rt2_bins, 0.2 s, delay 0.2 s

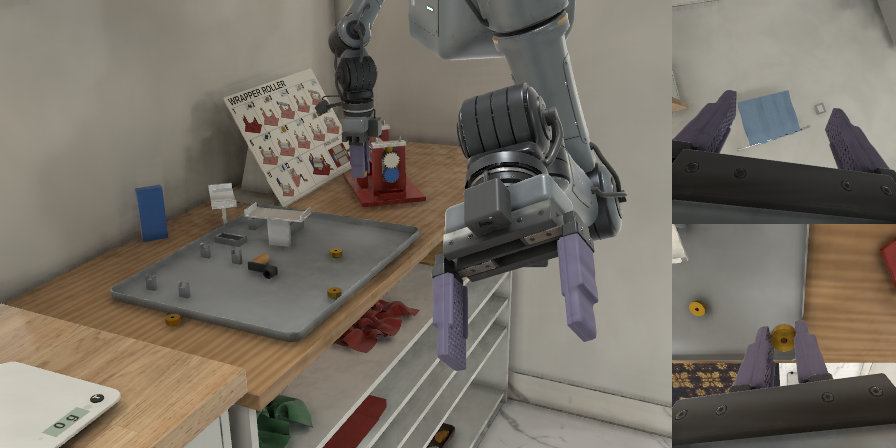R 139 -430 997, 0 0 -100, -40 -92 0, 25. L 161 702 1208, 19 82 -54, -77 47 44, 94. Base. Camera 331 1212 1499, -8 -93 -35, -99 10 -4

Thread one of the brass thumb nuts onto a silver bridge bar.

0 110 95 135 128 128 154 254 128 128 128 128 128 128 0 128 128 128
